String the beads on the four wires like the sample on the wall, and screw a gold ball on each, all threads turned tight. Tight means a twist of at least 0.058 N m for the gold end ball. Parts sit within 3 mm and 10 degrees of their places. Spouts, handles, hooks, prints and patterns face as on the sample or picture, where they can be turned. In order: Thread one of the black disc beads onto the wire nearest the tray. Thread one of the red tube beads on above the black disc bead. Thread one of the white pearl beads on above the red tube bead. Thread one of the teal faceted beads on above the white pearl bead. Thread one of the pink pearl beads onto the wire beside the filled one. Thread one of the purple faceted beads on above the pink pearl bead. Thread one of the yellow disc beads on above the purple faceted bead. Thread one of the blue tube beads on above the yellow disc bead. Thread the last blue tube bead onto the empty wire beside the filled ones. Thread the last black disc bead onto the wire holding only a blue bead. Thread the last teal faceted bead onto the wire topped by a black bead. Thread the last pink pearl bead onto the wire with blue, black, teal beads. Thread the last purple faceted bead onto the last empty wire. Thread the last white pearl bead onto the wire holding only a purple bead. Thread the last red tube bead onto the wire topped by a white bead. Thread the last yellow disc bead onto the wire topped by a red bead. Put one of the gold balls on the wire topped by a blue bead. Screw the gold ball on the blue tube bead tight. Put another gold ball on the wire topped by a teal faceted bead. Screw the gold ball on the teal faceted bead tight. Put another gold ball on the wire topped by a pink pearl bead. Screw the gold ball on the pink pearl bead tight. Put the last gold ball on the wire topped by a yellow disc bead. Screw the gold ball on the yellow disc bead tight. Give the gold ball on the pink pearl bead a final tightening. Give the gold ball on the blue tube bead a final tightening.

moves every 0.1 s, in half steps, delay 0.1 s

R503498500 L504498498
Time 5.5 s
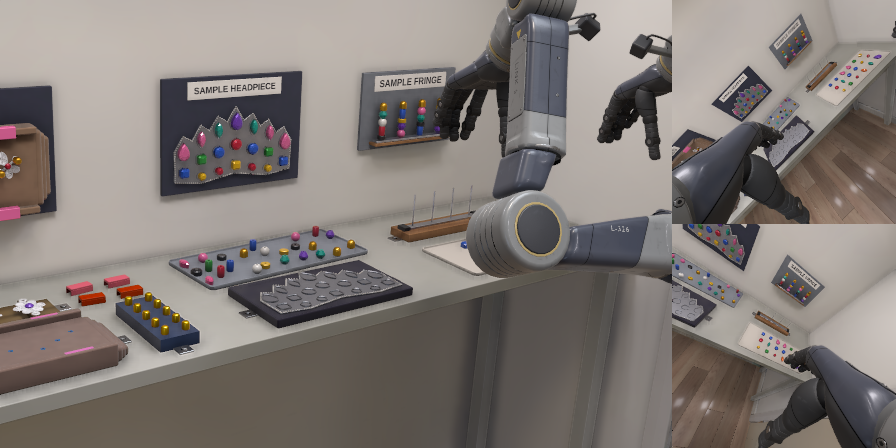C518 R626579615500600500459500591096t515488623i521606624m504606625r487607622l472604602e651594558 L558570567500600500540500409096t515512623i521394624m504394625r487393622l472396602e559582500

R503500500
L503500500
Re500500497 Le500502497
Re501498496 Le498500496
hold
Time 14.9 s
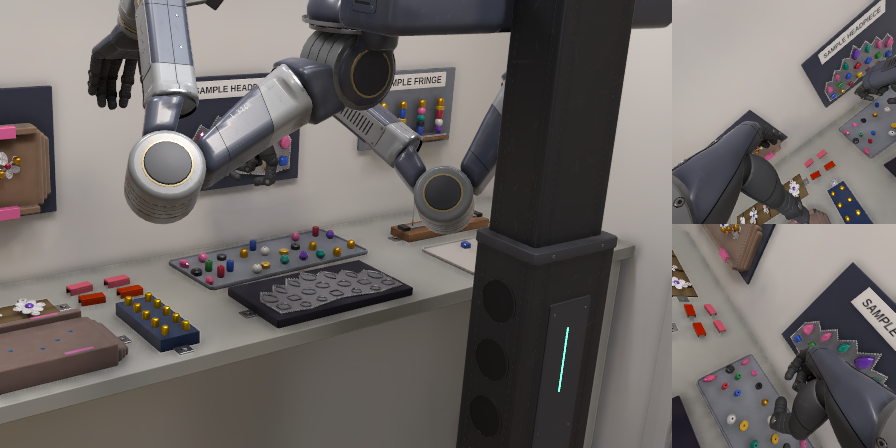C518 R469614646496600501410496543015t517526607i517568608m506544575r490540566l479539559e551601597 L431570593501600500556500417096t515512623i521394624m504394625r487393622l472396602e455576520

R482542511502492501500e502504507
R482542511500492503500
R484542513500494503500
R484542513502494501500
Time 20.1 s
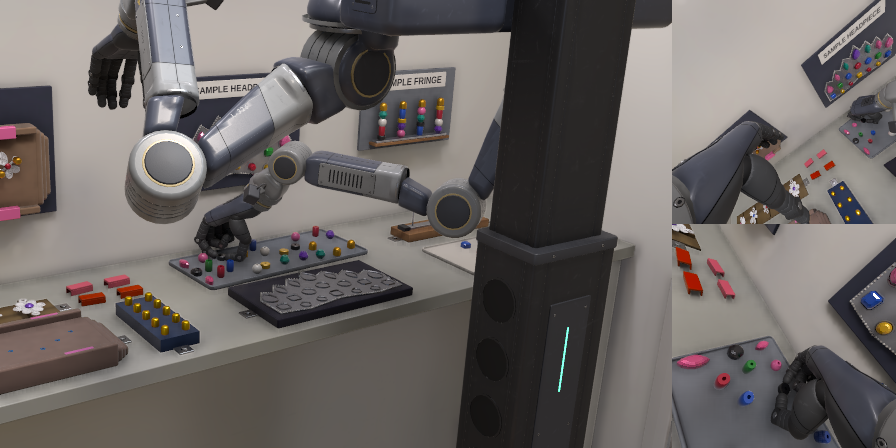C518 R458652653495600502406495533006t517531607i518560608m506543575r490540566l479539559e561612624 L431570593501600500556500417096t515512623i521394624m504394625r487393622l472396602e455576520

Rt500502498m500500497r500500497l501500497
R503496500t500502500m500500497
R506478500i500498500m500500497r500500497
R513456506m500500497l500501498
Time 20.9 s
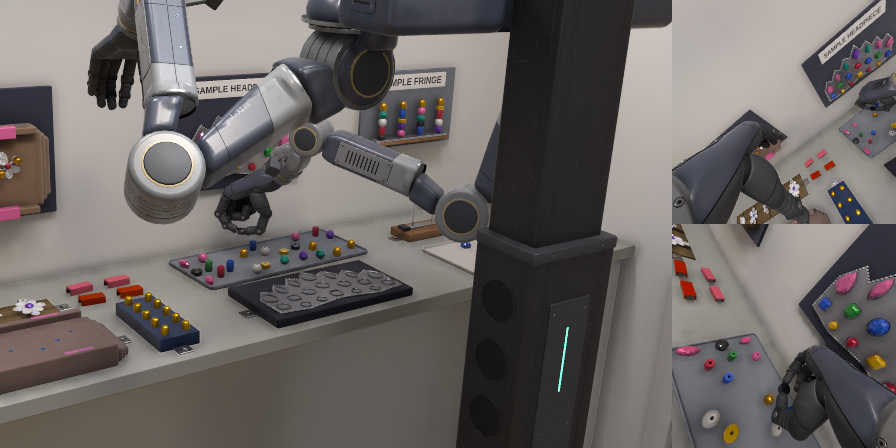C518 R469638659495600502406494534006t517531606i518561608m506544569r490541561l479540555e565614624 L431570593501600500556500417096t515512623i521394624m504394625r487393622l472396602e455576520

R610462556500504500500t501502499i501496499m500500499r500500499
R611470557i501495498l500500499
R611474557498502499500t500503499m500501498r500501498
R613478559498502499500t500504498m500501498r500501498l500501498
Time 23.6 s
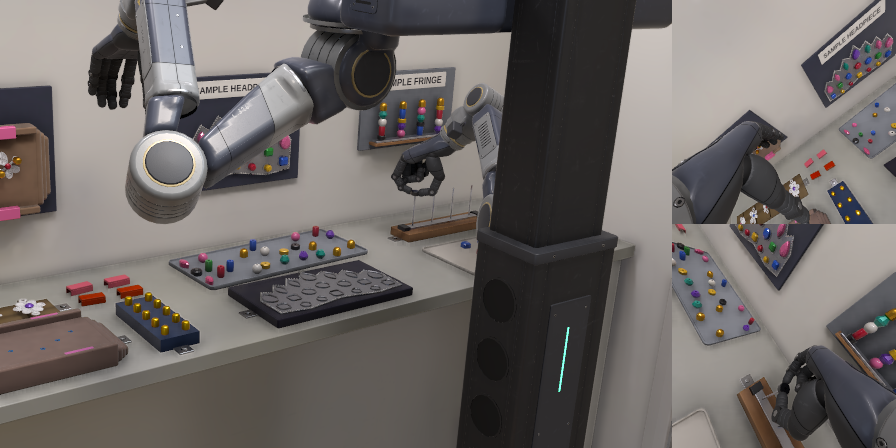C518 R551631703495600501409495541005t518532606i518560608m506544565r490542558l478541553e584620629 L431570593501600500556500417096t515512623i521394624m504394625r487393622l472396602e455576520

R503552500
R503558500
R503548500
R503532500t500502499
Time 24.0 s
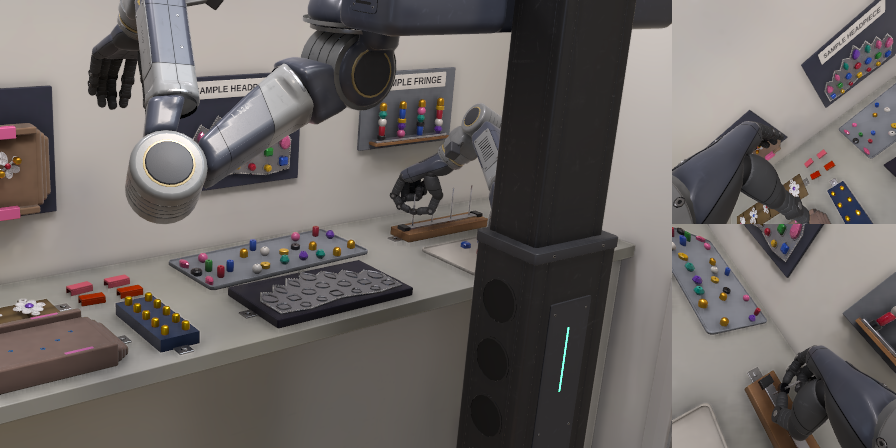C518 R551642703495600501409495541005t518532606i518560608m506544565r490542558l478541553e589621625 L431570593501600500556500417096t515512623i521394624m504394625r487393622l472396602e455576520

R501516498t500501500i500499500
R501504498t500499500i500501500
Rt500497500i500502500
Rt500496500i500503499
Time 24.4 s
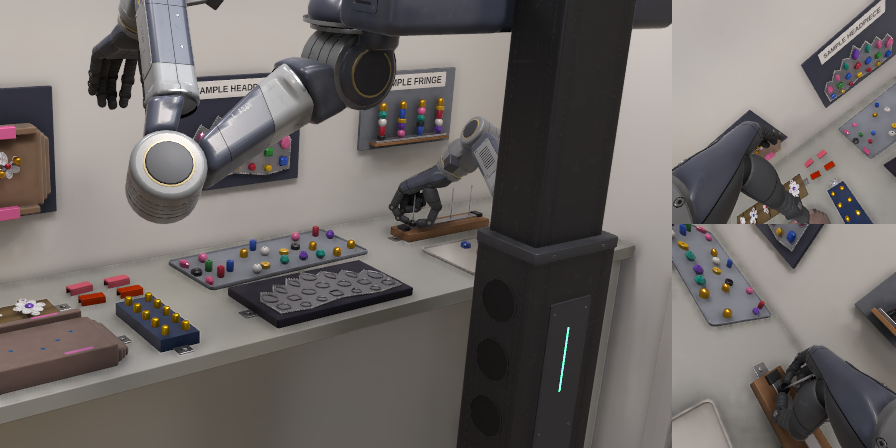C518 R551647703495600501409495541006t518532607i518561608m506544565r490542558l478541553e590621623 L431570593501600500556500417096t515512623i521394624m504394625r487393622l472396602e455576520

Rt500495500i500504500
Ri499506500m500499504r500498503l501499502
Rm500500506r500499505l501498503
R501496498t500502500i500501500m500499507l500499502
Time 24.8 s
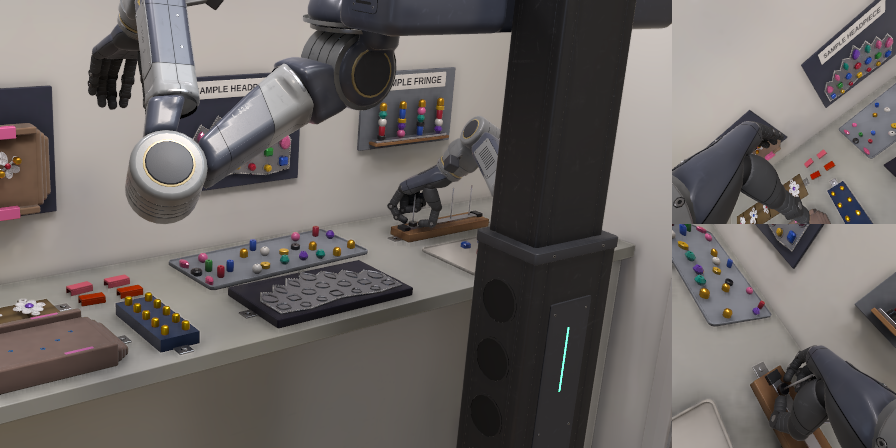C518 R551647703495600501409495541013t518526607i518565608m506544565r490542558l478541553e590621623 L431570593501600500556500417096t515512623i521394624m504394625r487393622l472396602e455576520

R501482498i500499500m500500506r500500504l500500502
R503462500l500500502
R503436500r500500502
R500422500500502500500r500500502l500500502
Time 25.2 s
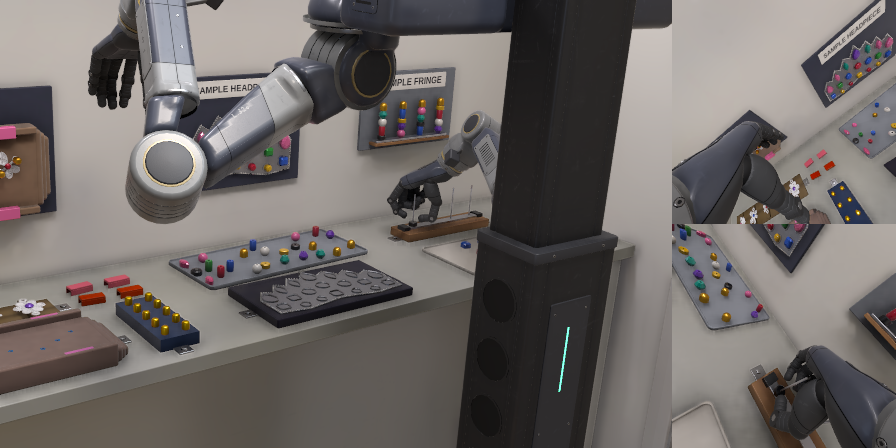C518 R551643703495600502409495541012t518528607i518566608m506543573r490541564l478540556e589621624 L431570593501600500556500417096t515512623i521394624m504394625r487393622l472396602e455576520

R488436498499512502500l500500502
R472460492497526503500r500499501
R452482488495544503500r500499501
R436496485493558505500l501500501
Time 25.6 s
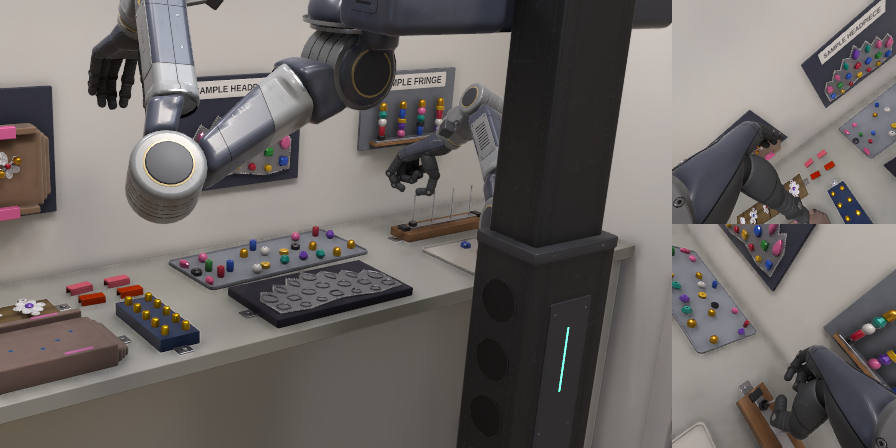C518 R547629702494600501414494550011t518528607i517566608m506544574r490541566l478539559e586620628 L431570593501600500556500417096t515512623i521394624m504394625r487393622l472396602e455576520

R428504483492564506500
R428508483494566508500
R426512485496566507500
R428516483498566509500
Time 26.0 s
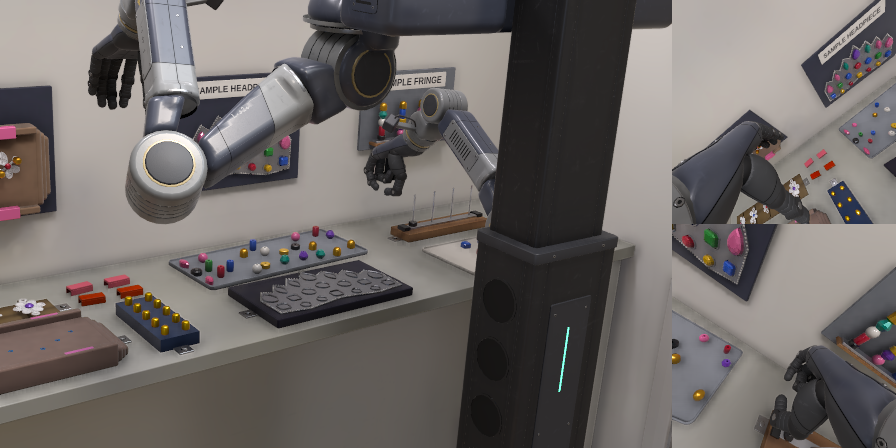C518 R532630699490600499446495584011t518528607i517566608m506544574r490540566l479539559e588621623 L431570593501600500556500417096t515512623i521394624m504394625r487393622l472396602e455576520

R429520485497566510500
R431524486499566510500e450490500
R432528484501564508500
R435532484501560508500
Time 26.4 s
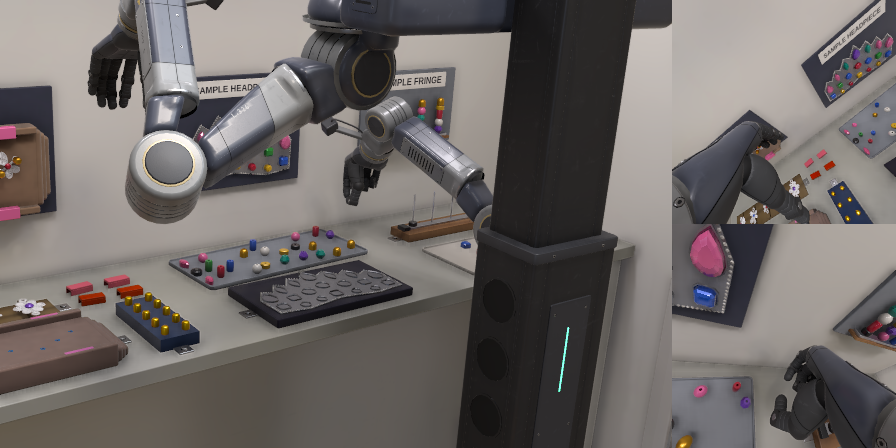C518 R515634695485599504493495600011t518528607i517566608m506544574r490540566l479539560e581619623 L431570593501600500556500417096t515512623i521394624m504394625r487393622l472396602e455576520

R448536487501550508500
R464536490502536507500
R483528496502520504500
R496518499499508502500
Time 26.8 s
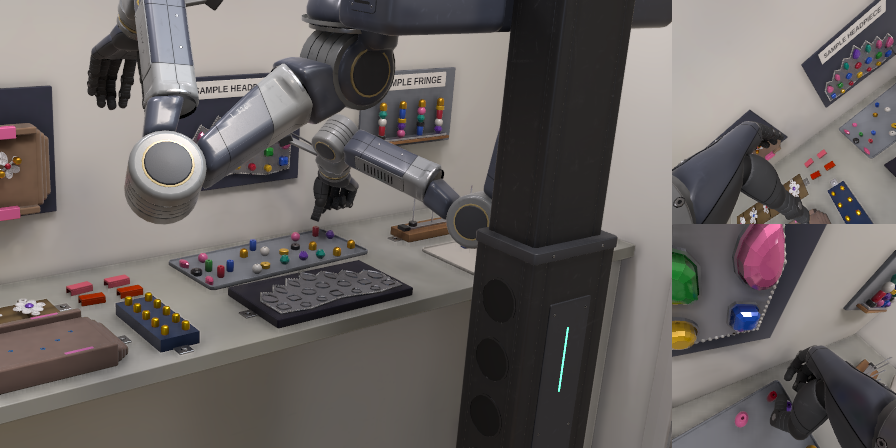C518 R502642692482598511530495595011t518528607i517566608m506544574r490540566l479539560e570616623 L431570593501600500556500417096t515512623i521394624m504394625r487393622l472396602e455576520

hold
R503502500
hold
hold
hold
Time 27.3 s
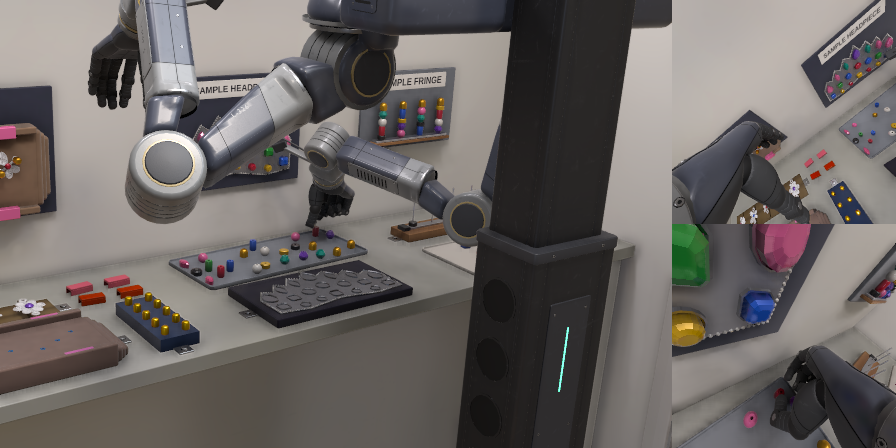C518 R501645692482598511534496594011t518528607i517566608m506544574r490540566l479539560e569616623 L431570593501600500556500417096t515512623i521394624m504394625r487393622l472396602e455576520

R503510500502500501500
R504520501
R503524500
R503522500t500504500i500495500
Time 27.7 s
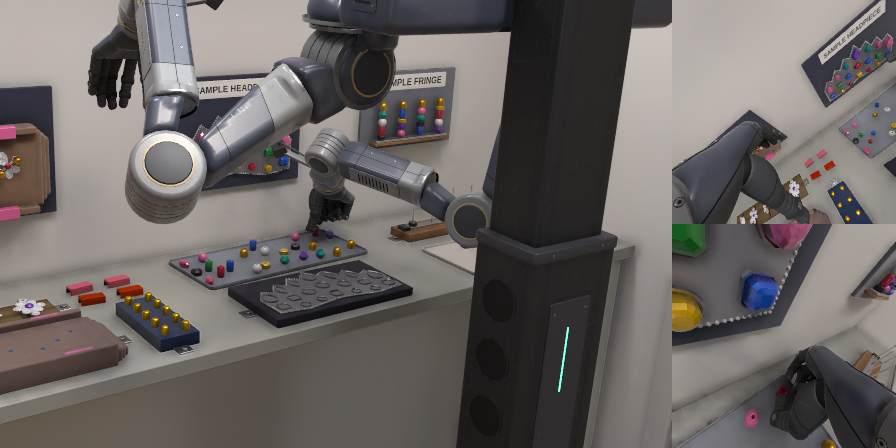C518 R502648692482598512534495594011t518528607i517566608m506544574r490540566l479539560e570616623 L431570593501600500556500417096t515512623i521394624m504394625r487393622l472396602e455576520

R502516501t500505500
R503508500i501495500
R503502500i501494500
Ri501495500
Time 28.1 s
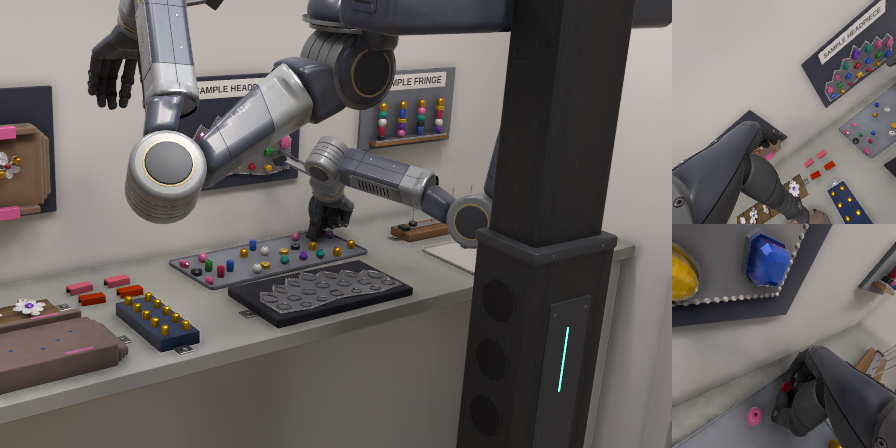C518 R501651693482598512534495594005t518533607i518561608m506544574r490540566l479539560e570616623 L431570593501600500556500417096t515512623i521394624m504394625r487393622l472396602e455576520

Rt500501500i501494500
Rt500498499i500499499
Rt500501498i500497498m500500498r500500498l500500499
Rt500503497i500498497m500500497r500500497l500500497
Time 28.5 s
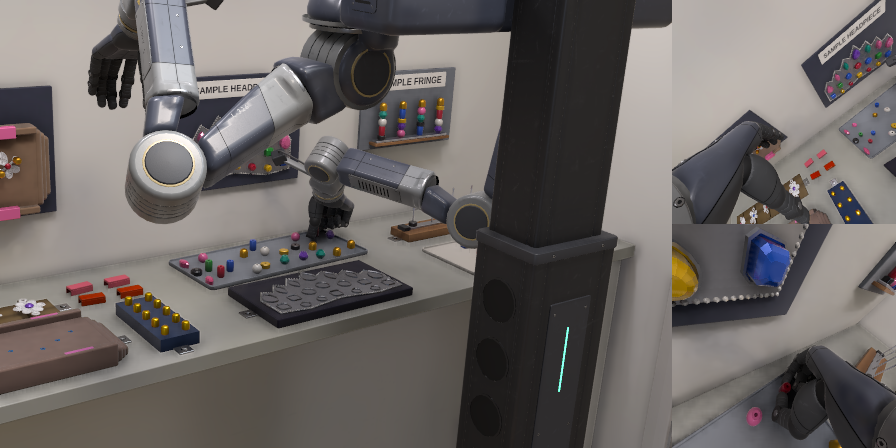C518 R501651693482598512534495594004t517532607i519558608m506544574r490540566l479539559e570616623 L431570593501600500556500417096t515512623i521394624m504394625r487393622l472396602e455576520

R503496500t501505498i501496498m500500497
R503482500m500500497r500500497
R507462501m500500497r500500497l501500498
R529438503t500503499m500500497l501501498
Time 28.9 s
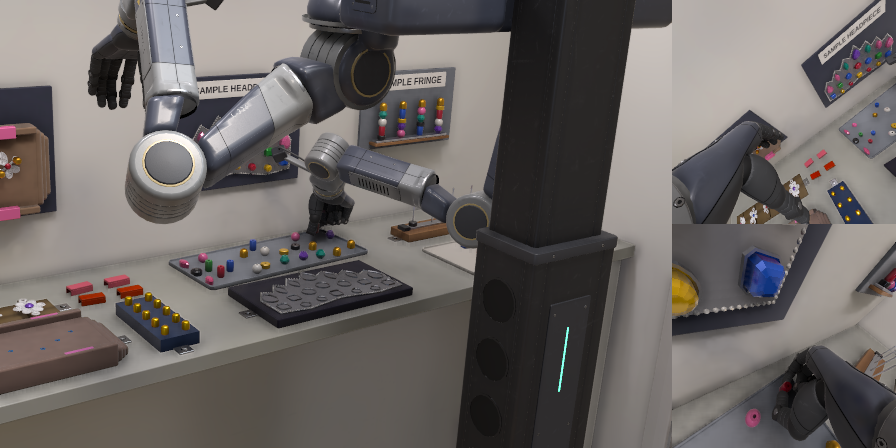C518 R502648693482598512534495594002t518534606i519557608m506544570r490540563l479540557e570616623 L431570593501600500556500417096t515512623i521394624m504394625r487393622l472396602e455576520

R553420508500498500500m500500497r500500497l500501498
R578426513500496500500m500500497l500500498
R594440516500494500500
R602452518i500496498m500501498r500501498l500501498
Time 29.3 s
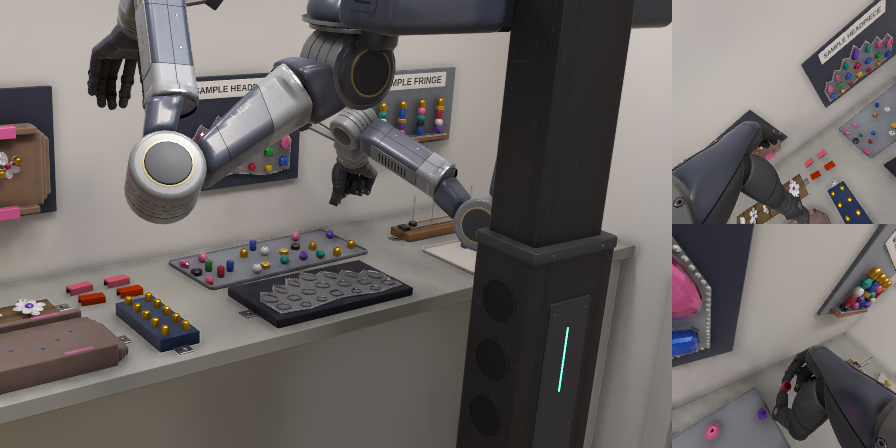C518 R515633695481598511532495595002t518534606i519557608m506544566r490540560l479540554e574617623 L431570593501600500556500417096t515512623i521394624m504394625r487393622l472396602e455576520

R607462520500496500500
R608472521501494498500
R605480521501494498500r499501499
R591492517500496500500
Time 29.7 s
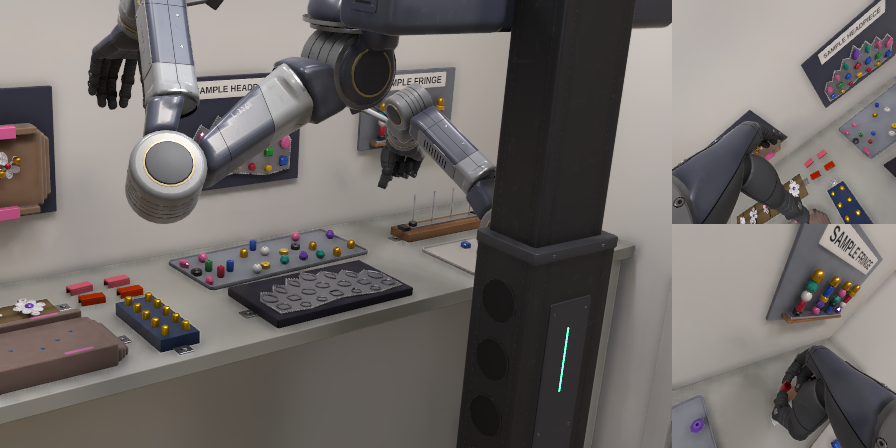C518 R538625700481598511528494596002t518534606i518557608m506545565r490541558l478541552e585620622 L431570593501600500556500417096t515512623i521394624m504394625r487393622l472396602e455576520

R571500513500498500500
R543504508
R523506504
R510504501500500500500
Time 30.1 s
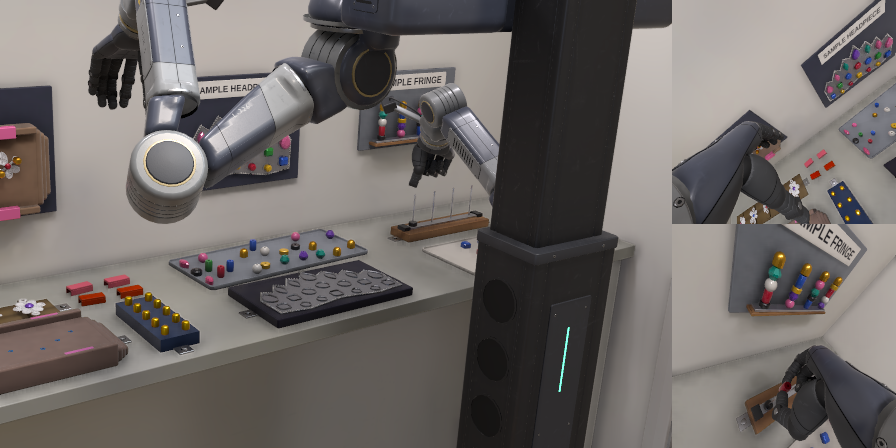C518 R551625702481598511526495596002t518534606i518557608m506545565r490541558l478541552e593621619 L431570593501600500556500417096t515512623i521394624m504394625r487393622l472396602e455576520

R503502500
hold
hold
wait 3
R503508500
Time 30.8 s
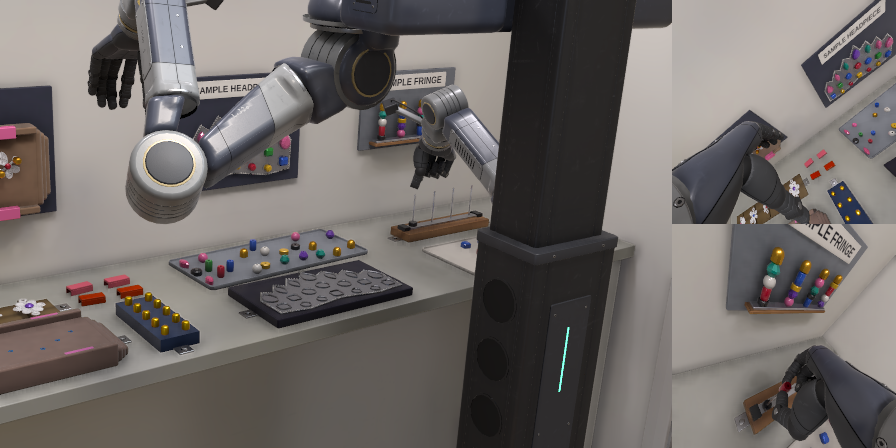C518 R551626702481598511526495596002t518534606i518557608m506545565r490541558l478541552e594621619 L431570593501600500556500417096t515512623i521394624m504394625r487393622l472396602e455576520

R503518500500498500500
R503522500
R503522500
R503526500
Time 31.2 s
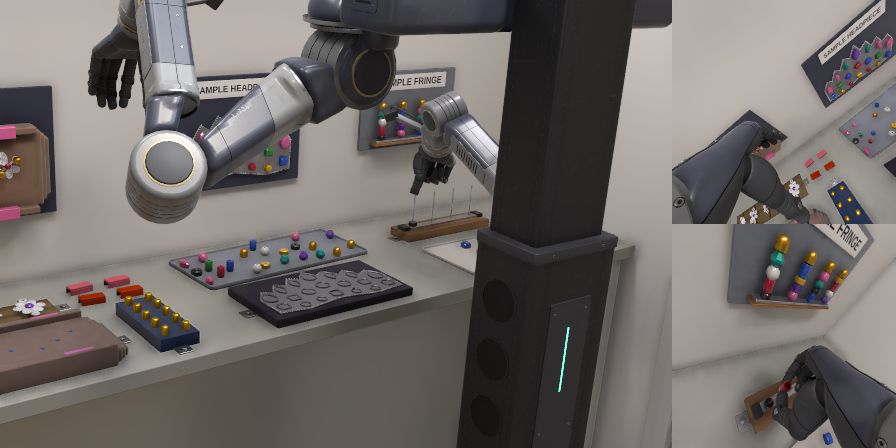C518 R551630703481598510525494597002t518534606i518557608m506545565r490541558l478541552e597621618 L431570593501600500556500417096t515512623i521394624m504394625r487393622l472396602e455576520

R503532500
R501542498
R501552498
R501544498
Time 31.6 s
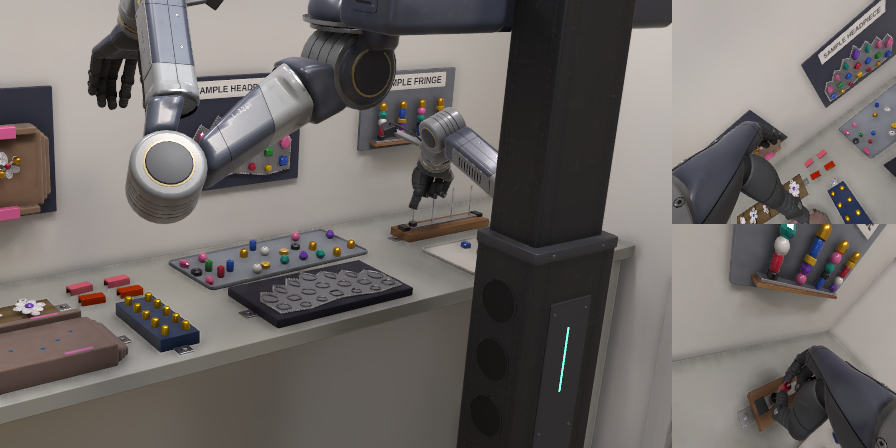C518 R551638703481598510525495597002t518534606i518557608m506545565r490541558l478541552e601621616 L431570593501600500556500417096t515512623i521394624m504394625r487393622l472396602e455576520

R503528500t500502499r500501500
R503514500t500501500i500499500
Rt500499500i500501500r500499500
Rt500497500i500502500r500499500
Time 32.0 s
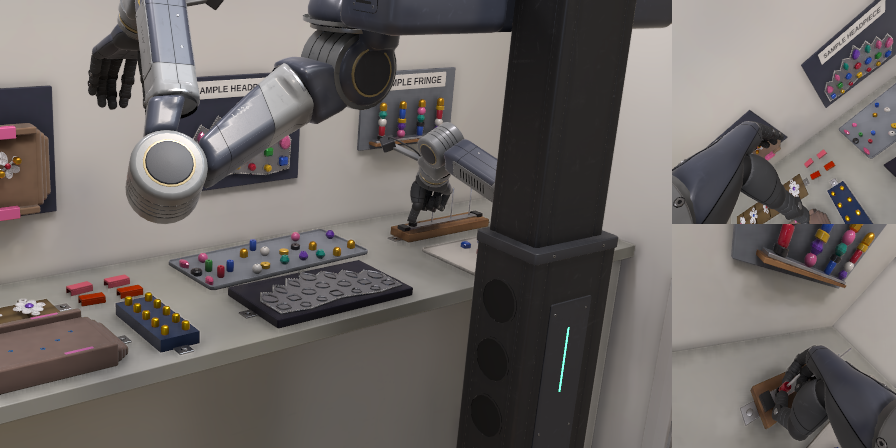C518 R551644703481598510525495597002t518534606i518558608m506545565r490542558l478541552e604620615 L431570593501600500556500417096t515512623i521394624m504394625r487393622l472396602e455576520

R503500500t500496500i500503500
Rt500495502i499504500
Rt500496500i499506500m500499504r500500502l500498502
Rt499498500m500499507r500499506l500498503
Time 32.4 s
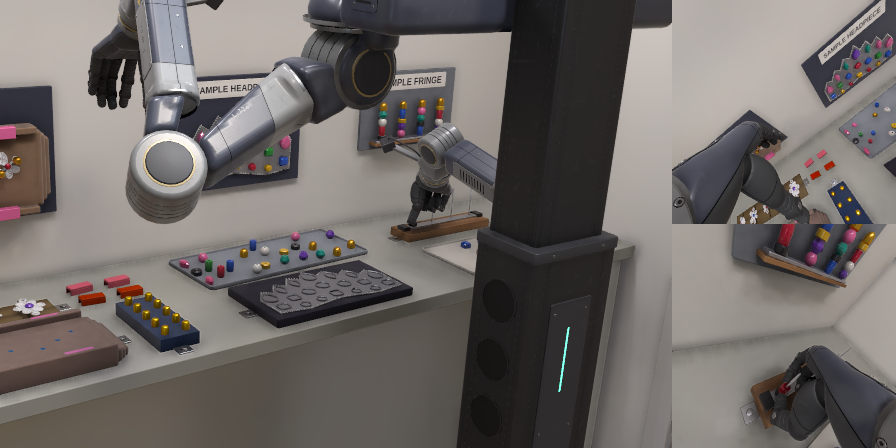C518 R551644703481598510525494597009t518529607i518562608m506545565r490541558l478541552e604620615 L431570593501600500556500417096t515512623i521394624m504394625r487393622l472396602e455576520

Rt500500499m500499507l500499502
Rt499498500i499503500m500500505l500500502
Ri500503500m500500503r500500502
Rr500500502l500500502
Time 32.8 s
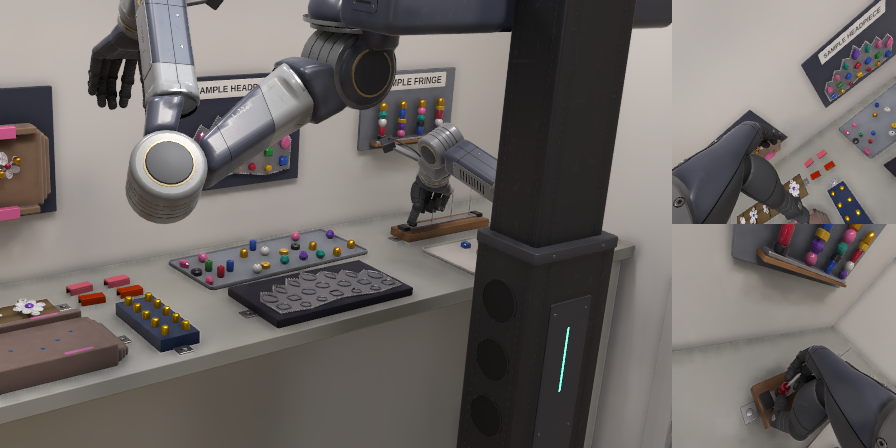C518 R551644703481598510525494597013t517527607i517566608m506543573r490540563l478540555e604620615 L431570593501600500556500417096t515512623i521394624m504394625r487393622l472396602e455576520

Rr500500502
R501498498l501500502
R501494498
R503482500l501500502
R503466500
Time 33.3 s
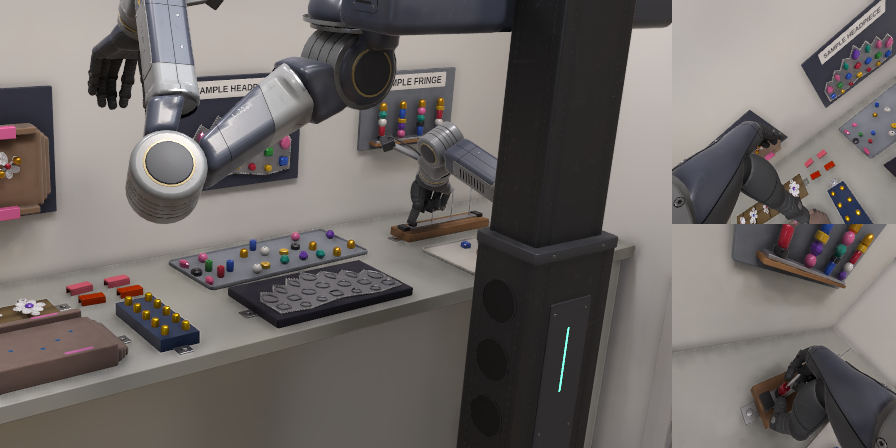C518 R551643703481598510525494597015t517526607i517568608m506543574r490540566l479540558e604620615 L431570593501600500556500417096t515512623i521394624m504394625r487393622l472396602e455576520

R501446498
R497432497l500499501
R472446484498500499500
R440472465497500495500
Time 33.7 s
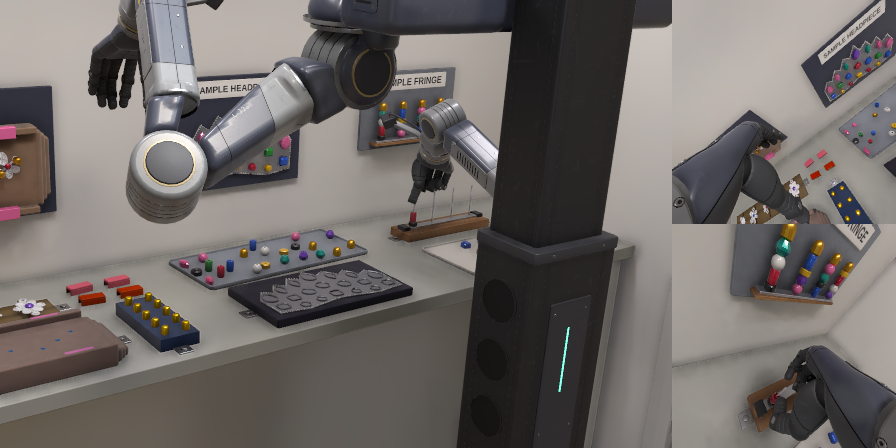C518 R550631702481598511525494597015t517525607i517568608m506543574r490540566l479539559e599621617 L431570593501600500556500417096t515512623i521394624m504394625r487393622l472396602e455576520

R418490451498500493500
R403498444499500492500e444496510
R397504442498500490500
R396510441496500492500
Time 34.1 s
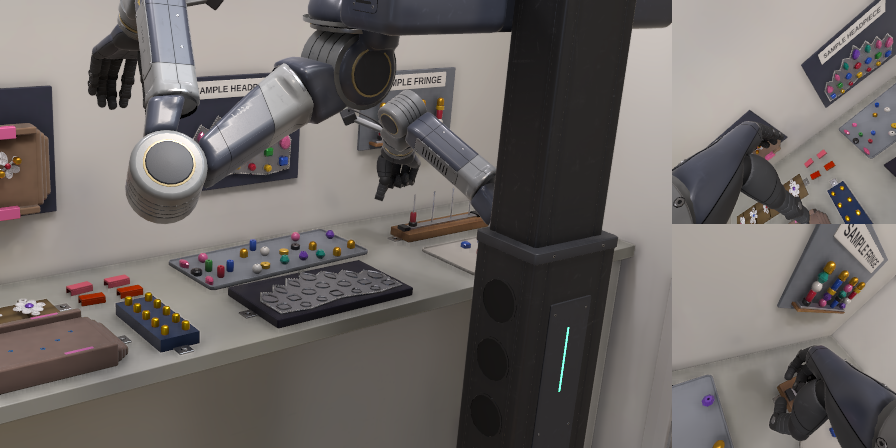C518 R530629691487599509525494597015t517525607i517568608m506543574r490540566l479539560e588621621 L431570593501600500556500417096t515512623i521394624m504394625r487393622l472396602e455576520

R399514440498500493500
R399516440498500493500
R400518442498500493500
R400520442498500493500
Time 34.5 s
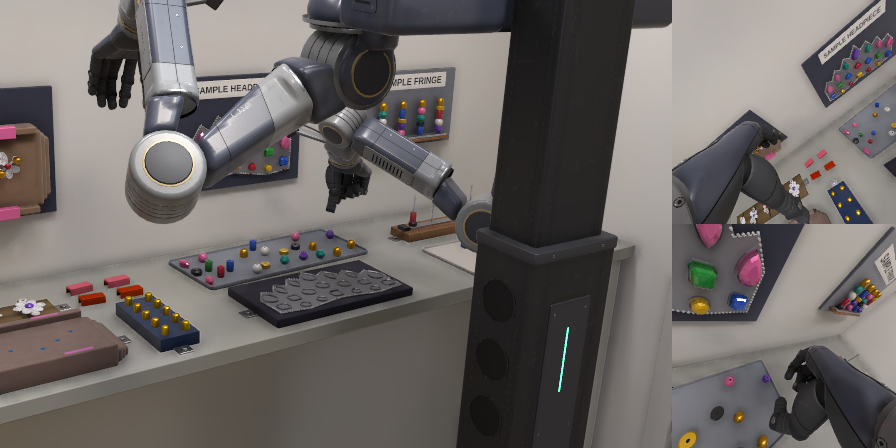C518 R507632677493599508525494597015t517525607i517568608m506543574r490540566l479539560e573617621 L431570593501600500556500417096t515512623i521394624m504394625r487393622l472396602e455576520

R402526443496500492500
R405532445496498492500
R419536453497498495500
R442538464497500497500
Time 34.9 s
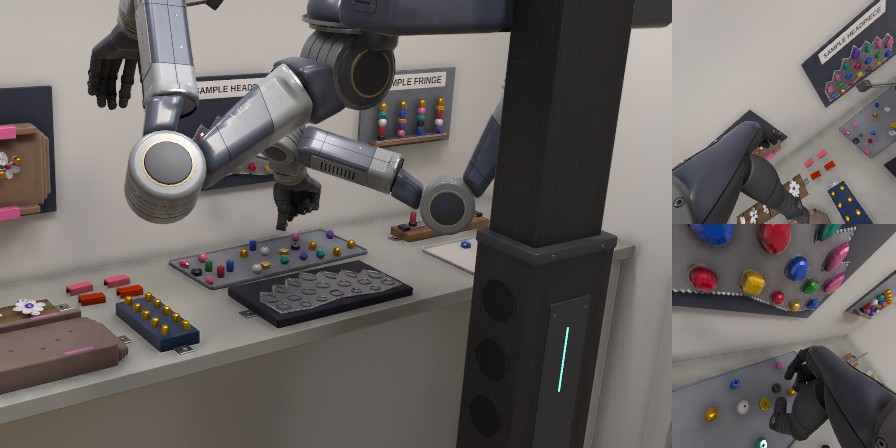C518 R486639665500600506524494597015t517525607i517568608m506543574r490540566l479539560e556609619 L431570593501600500556500417096t515512623i521394624m504394625r487393622l472396602e455576520

R467532477498500499500
R486522491
R498512499
R503502500
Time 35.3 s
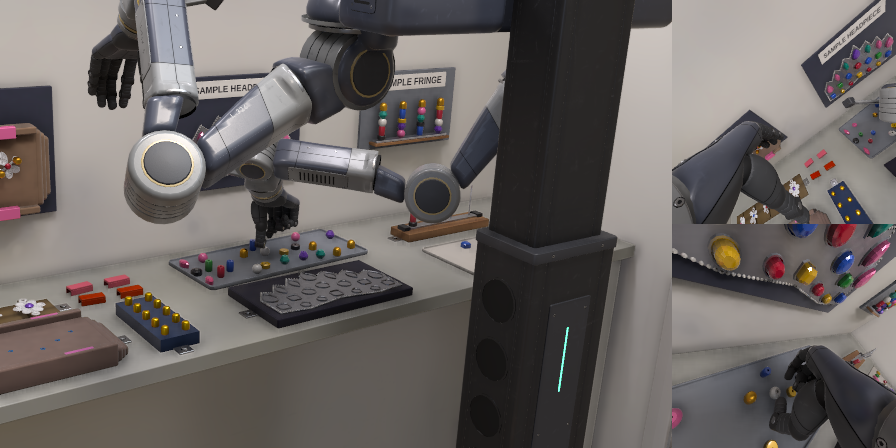C518 R479645661501600505524494597015t517525607i517568608m506543574r490540566l479539560e549604619 L431570593501600500556500417096t515512623i521394624m504394625r487393622l472396602e455576520

hold
hold
hold
R504510501
R504522501
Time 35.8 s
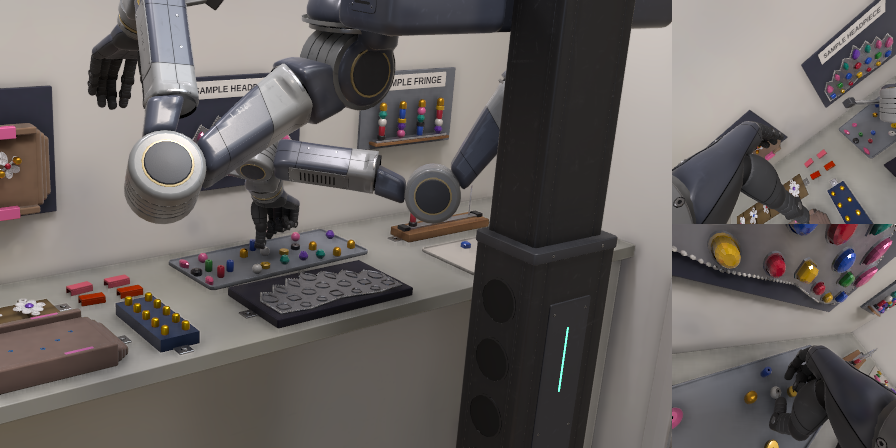C518 R479645660501600505524495597015t517525607i517568608m506543574r490540566l479539560e549604619 L431570593501600500556500417096t515512623i521394624m504394625r487393622l472396602e455576520

R504526501
R503522500t500505500i500495500
R503516500
R503508500i501494500
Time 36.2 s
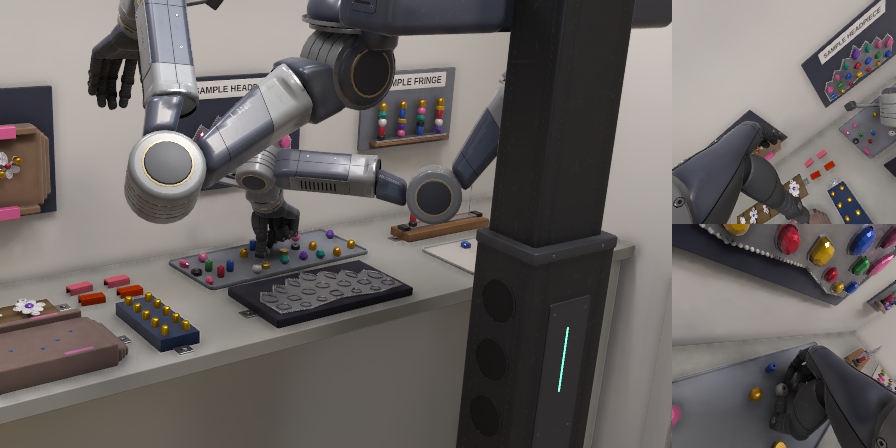C518 R479651661501600505524495597014t517526607i517567608m506543574r490540566l479539560e550605619 L431570593501600500556500417096t515512623i521394624m504394625r487393622l472396602e455576520

Ri501494500
Rt501502500i501494500
R503500500i500494500
Rt500499499i500499499
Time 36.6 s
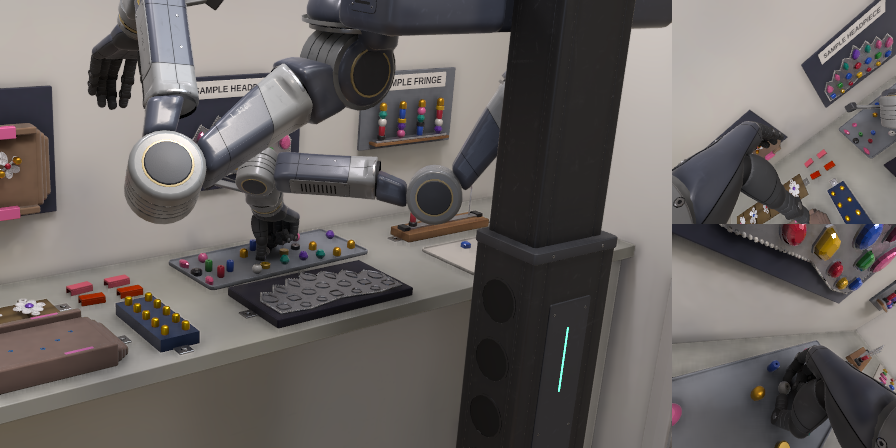C518 R479652661501600505524495597006t517530607i518560609m507543574r490540566l479539560e550605619 L431570593501600500556500417096t515512623i521394624m504394625r487393622l472396602e455576520

Rt500502498i500497497m500500499r500501499l500501498
Ri501497497m500500497r500500497l501500497
R503496500t501504499i501496498
R504480501m500500497r500500497l501501497
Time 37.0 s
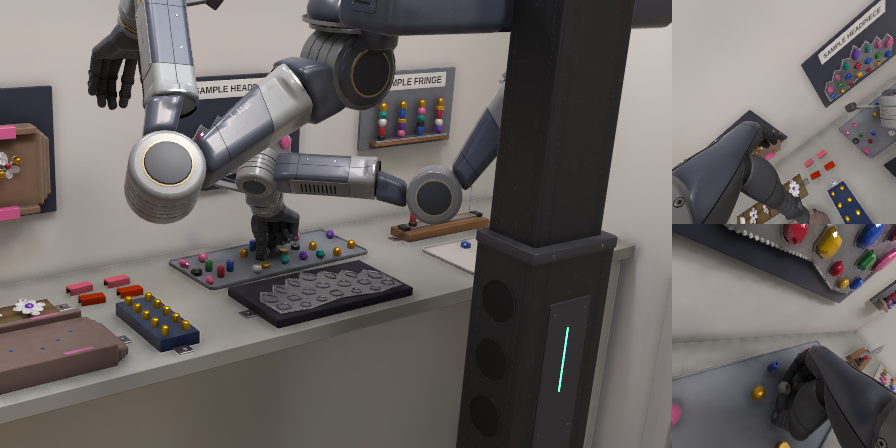C518 R479652661501600505524495597005t517531606i518559607m507543573r490540565l479539558e550605619 L431570593501600500556500417096t515512623i521394624m504394625r487393622l472396602e455576520

R510460503500496500500m500500497r500500497l501500498e504502493
R530442515500486500500t500502499m500500497l500500498
R555434528500476500500m500500497r500500497l500500498
R573440541500466500500
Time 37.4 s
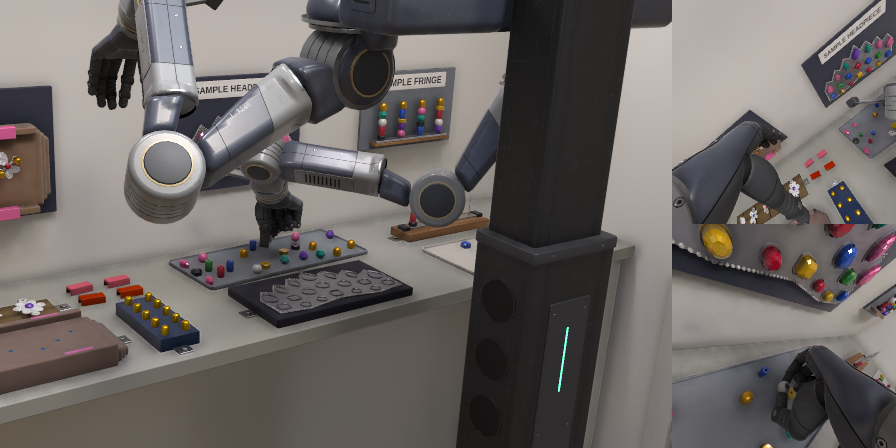C518 R482644662501600505519495598004t518532606i519559608m507544569r490540561l479539555e553607618 L431570593501600500556500417096t515512623i521394624m504394625r487393622l472396602e455576520

R585452545500462500500m500500497r500501498l500501498
R588462548500460500500
R586468550502458501500
R588472551502458501500m500501499r500501499l500501499
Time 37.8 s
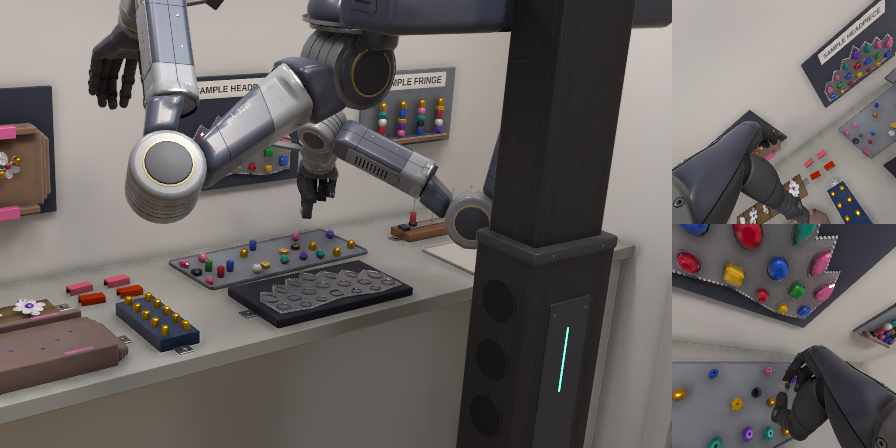C518 R499633672499600505492495600004t518532606i519559608m507544565r490540559l479540553e570616621 L431570593501600500556500417096t515512623i521394624m504394625r487393622l472396602e455576520

R589476549500458500500
R589480549500456500500
R591482551501456498500
R591486551501458498500
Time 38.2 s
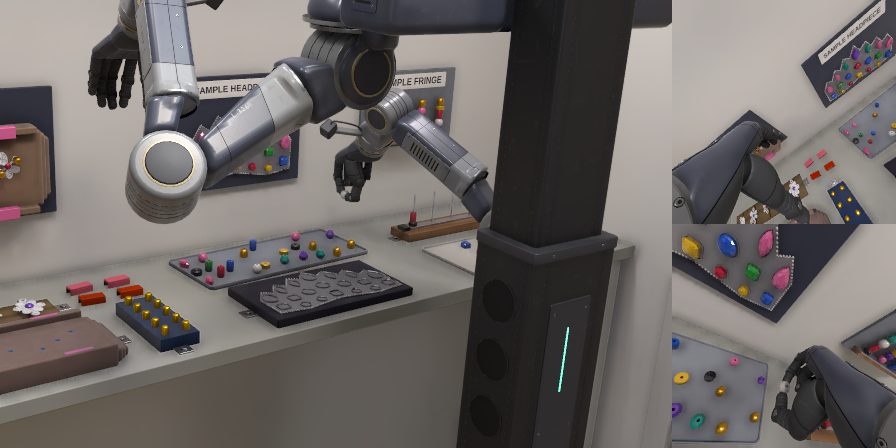C518 R518628684497600504460495591005t518532606i519559608m507544564r490541558l478541552e586620622 L431570593501600500556500417096t515512623i521394624m504394625r487393622l472396602e455576520

R589488549500458500500
R589492549500456500500
R586496547500458500500
R574500539500464500500
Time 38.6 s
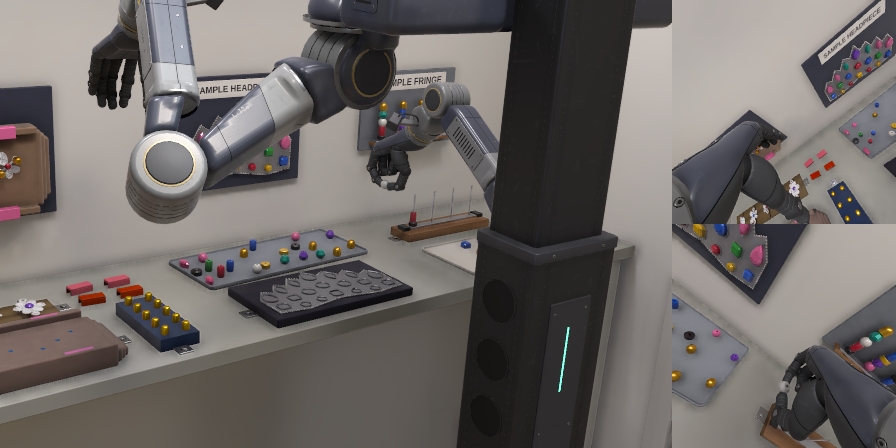C518 R538625695496600504433495574005t518532606i519559608m507544564r490541558l478541552e590621622 L431570593501600500556500417096t515512623i521394624m504394625r487393622l472396602e455576520

R558502531502470501500
R536504520502482501500
R519506508501492498500
R509504502500496497500
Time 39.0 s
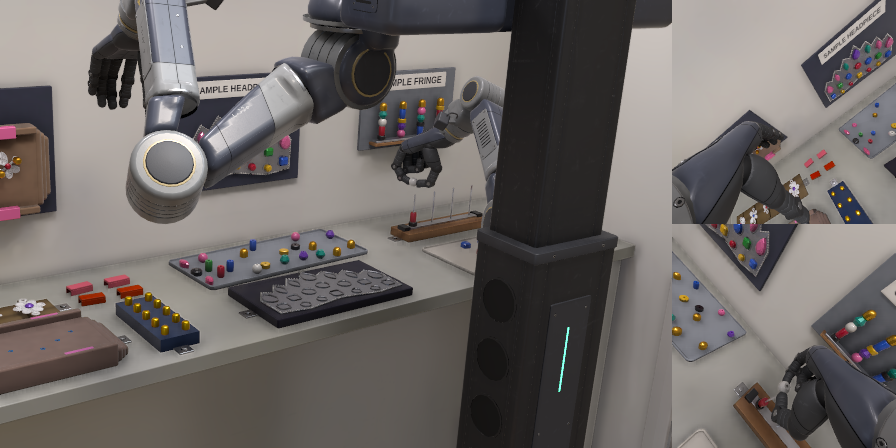C518 R550626703495600503418494557005t518532606i519559608m507545564r490541558l478541552e586620627 L431570593501600500556500417096t515512623i521394624m504394625r487393622l472396602e455576520

hold
hold
hold
hold
hold
